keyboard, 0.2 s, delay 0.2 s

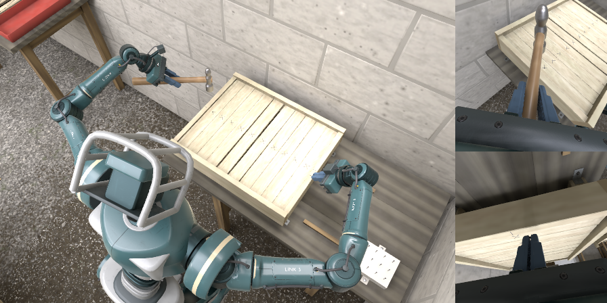R 257 1121 554, -50 78 38, -60 1 -80, 2. L -241 1030 931, 70 71 0, -2 1 -100, 20. Base. Camera 1287, -4 86 51, 100 5 0

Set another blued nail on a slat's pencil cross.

R> a1 r13 w2 k7 q1 l9 x2 L> x20
